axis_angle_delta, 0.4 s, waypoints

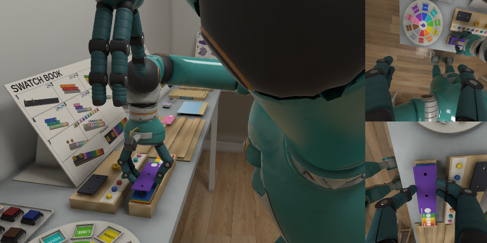R 402 59 75, 1 -1 -100, 99 -11 1, 37, tips 0 -27 145, 12 27 147, -12 27 146. L 375 250 346, 0 0 -100, 0 -100 0, 126, tips 0 75 145, 12 -74 147, -12 -74 147. Base. Camera 265 622 431, 9 -93 -36, -100 -10 0

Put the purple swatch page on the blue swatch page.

right position: 0.0 0.0 -0.7; rotation: 0.89 -0.45 -0.11 0.3; gripper: 2.2; thumb: 0.0 1.3 -0.4; index: 0.0 -1.1 -0.3; middle: 0.0 -1.0 -0.3
left position: 0.0 0.0 0.0
base: 0.0 0.0 0.0
